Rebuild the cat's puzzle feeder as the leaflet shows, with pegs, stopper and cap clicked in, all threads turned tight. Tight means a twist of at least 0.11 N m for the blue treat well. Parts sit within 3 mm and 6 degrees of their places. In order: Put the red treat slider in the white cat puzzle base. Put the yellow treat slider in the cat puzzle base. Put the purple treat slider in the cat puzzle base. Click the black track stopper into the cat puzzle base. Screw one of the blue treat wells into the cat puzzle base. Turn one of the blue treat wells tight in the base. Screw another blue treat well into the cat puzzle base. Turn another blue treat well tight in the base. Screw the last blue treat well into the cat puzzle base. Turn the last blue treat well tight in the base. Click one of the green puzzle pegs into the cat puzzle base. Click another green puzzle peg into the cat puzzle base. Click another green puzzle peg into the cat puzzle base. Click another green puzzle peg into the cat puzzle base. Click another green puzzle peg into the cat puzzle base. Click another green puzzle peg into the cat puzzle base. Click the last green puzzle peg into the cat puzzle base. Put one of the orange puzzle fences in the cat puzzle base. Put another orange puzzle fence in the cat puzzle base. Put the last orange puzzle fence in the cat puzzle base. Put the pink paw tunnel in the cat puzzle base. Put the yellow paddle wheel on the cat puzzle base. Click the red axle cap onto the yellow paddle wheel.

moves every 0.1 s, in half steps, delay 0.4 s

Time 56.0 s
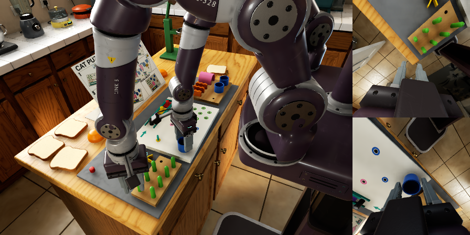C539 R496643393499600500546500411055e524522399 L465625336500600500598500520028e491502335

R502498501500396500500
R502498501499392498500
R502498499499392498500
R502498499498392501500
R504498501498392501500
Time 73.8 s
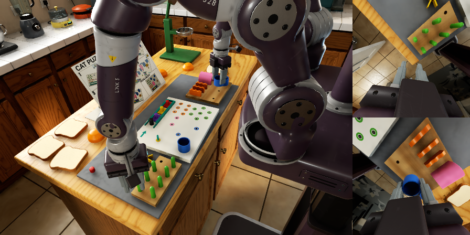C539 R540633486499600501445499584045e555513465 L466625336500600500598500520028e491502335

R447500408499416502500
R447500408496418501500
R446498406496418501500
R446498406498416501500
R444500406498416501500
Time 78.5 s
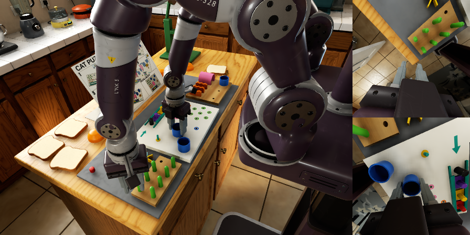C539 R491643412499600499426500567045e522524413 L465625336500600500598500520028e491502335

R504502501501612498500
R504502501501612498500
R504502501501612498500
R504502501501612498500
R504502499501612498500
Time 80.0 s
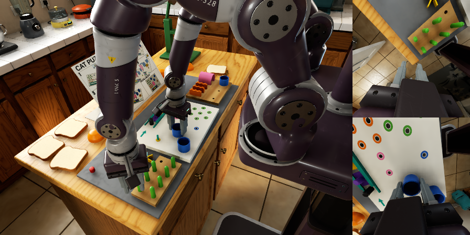C539 R491644412499600500577501436045e522524413 L465625336500600500598500520028e491502335

hold
hold
R502502501499500498510
hold
hold
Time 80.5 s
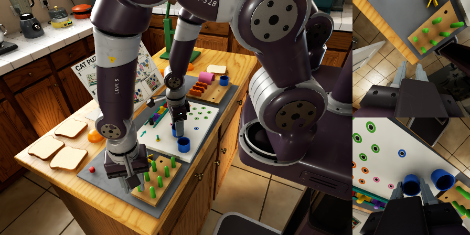C539 R491644412499600501527501404045e522524413 L465625336500600500598500520028e491502335

hold
R504498499498492501500
R504498499498456501500
R504498501500416500500
R502498501500396500500
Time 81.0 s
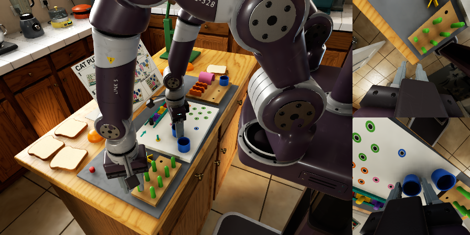C539 R491644412500600500527500404055e522525413 L465625336500600500598500520028e491502335

R502498501498392501500
R502498501498392501500
R504498501498392501500
R504500501500392500500
R502500501500392500500
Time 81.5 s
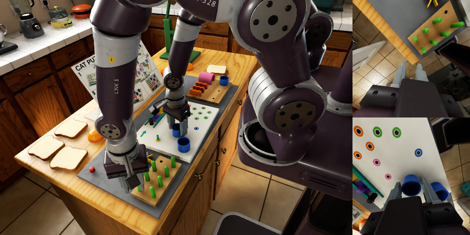C539 R491644412500600500578500438055e522524413 L465625336500600500598500520028e491502335

R502498499498392501500
R502498499498394501500
R502498501500392500500
R502498501500392500500
R502498501500392500500
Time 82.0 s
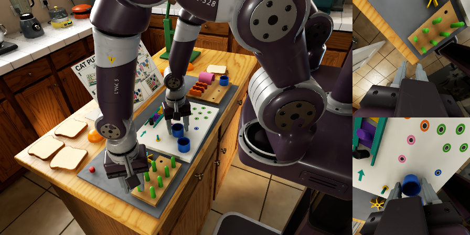C539 R491644412500600500594500534055e522524413 L465625336500600500598500520028e491502335

R502500501500392500500
R502500501498392501500
R502498501498394501500
R502498501500394500500
R504498501500400500500
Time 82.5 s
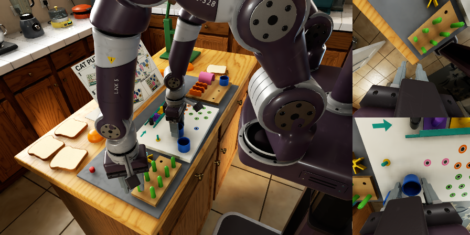C539 R491644412500600500522500598055e522524413 L465625336500600500598500520028e491502335

R502498499500436500500
hold
hold
R504498501500500500497
hold
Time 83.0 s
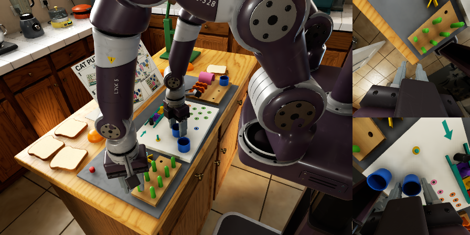C539 R491644412500600500434500575055e522524413 L465625336500600500598500520028e491502335

R502498501500500500497
hold
R502500501500502500497
hold
R504500501500500500497
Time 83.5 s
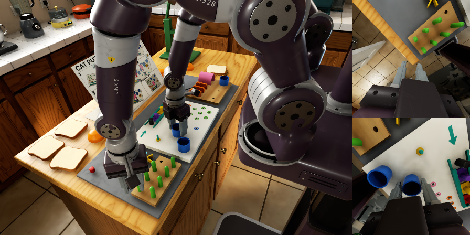C539 R491644412500600500430500572048e522524413 L465625336500600500598500520028e491502335

hold
R504500501500506500500
R504500501500544500500
R504500501500586500500
R504500501500606500500
R504500501500608500500
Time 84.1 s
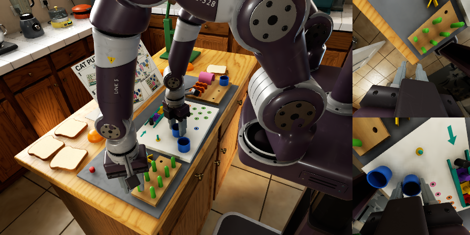C539 R491644412500600500431500572046e522524413 L465625336500600500598500520028e491502335

R504500501502608499500
R504500501502606499500
R504500501500606500500
R504500501500608500500
R504500499502608499500
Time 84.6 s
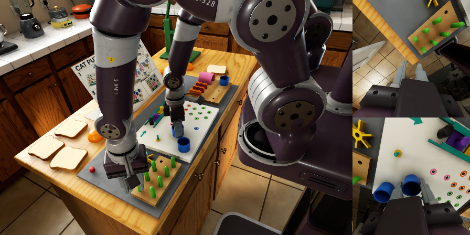C539 R491644412500600500497500600046e522524413 L465625336500600500598500520028e491502335

R504500499502608499500
R504500499500608500500
R504500499500608500500
R504500499502606499500
R504500499502608499500
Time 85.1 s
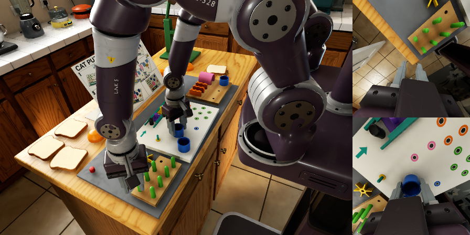C539 R491644412500600500583500556046e522525413 L465625336500600500598500520028e491502335

R504500499500608500500
R502500499500608500500
R502500499500608500500
R502500499500600500509
R502500499500562500500
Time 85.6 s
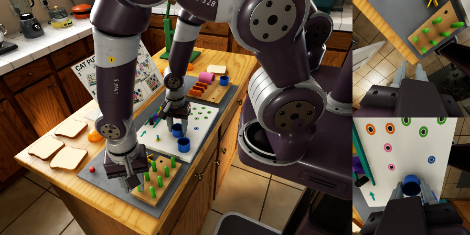C539 R491644412500600500592500460046e522525413 L465625336500600500598500520028e491502335

R502498499500522500500
hold
R502498501500492500500
R502498501500454500500
R502498501500414500500
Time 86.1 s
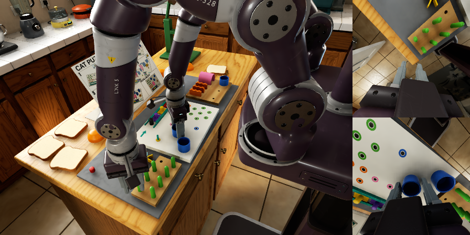C539 R491645412500600500528500404055e522525413 L465625336500600500598500520028e491502335

R502498501498396501500
R502500501498394501500
R502498501499392502500
R502498501500392500500
R502498501500392500500
